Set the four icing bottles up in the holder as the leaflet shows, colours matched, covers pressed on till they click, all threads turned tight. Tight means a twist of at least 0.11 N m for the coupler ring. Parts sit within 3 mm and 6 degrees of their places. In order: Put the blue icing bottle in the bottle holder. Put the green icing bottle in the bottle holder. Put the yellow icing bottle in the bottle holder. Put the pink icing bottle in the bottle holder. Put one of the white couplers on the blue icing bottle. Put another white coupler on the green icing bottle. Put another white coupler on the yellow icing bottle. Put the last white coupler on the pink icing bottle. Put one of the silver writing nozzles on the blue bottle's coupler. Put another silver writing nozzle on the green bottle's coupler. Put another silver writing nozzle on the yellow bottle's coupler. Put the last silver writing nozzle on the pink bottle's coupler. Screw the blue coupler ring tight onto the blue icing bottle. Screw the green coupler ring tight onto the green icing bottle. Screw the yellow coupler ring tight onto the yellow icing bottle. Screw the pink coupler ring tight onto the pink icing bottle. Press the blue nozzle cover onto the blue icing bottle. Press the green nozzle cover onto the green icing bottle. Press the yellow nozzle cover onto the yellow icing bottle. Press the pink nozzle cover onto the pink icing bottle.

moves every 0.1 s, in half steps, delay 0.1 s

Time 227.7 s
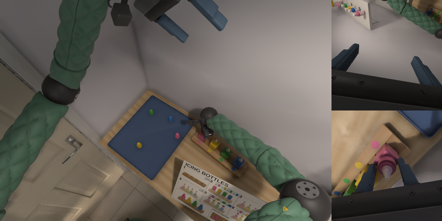C560 R539767360500600500472500596046e582650257 L513566330572567481452568556110e399629346

R497496499500448500500
R497496497500468500477
R497496497500482500500
R497496497500492500500
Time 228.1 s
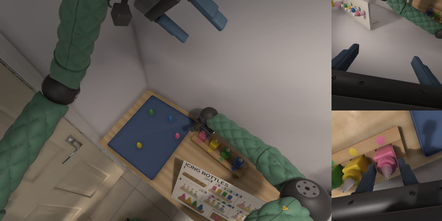C560 R539767360500600500437500578046e582649257 L513566330572567481452568556110e399629346

hold
hold
R499498498499500498500
hold
hold
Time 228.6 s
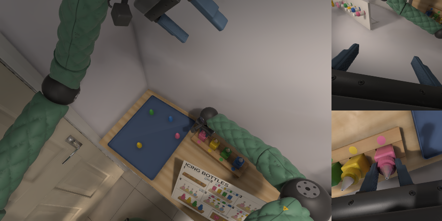C560 R539767360499600500434500575035e582649257 L513566330572567481452568556110e399629346

R497498497500522500500
R497498497500550500500
R497498497499580498500
R497498499499602498500e489512515
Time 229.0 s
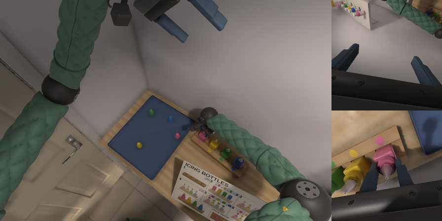C560 R539767360500600500453500588035e582650257 L513566330572567481452568556110e399629346

R497498499500614500500
R497498499500614500500e491514514
R497498497500612500500
R497498497500614500500e491512514
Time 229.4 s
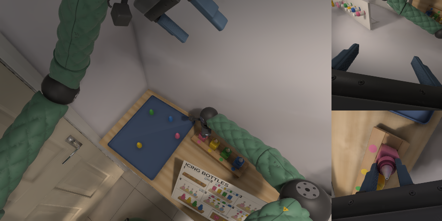C560 R539767360500600500521500598035e582650257 L513566330572567481452568556110e399629346

R497498497500614500500
R497498497498614501500
R497498497501614502500e492516512
R497498497501616502500
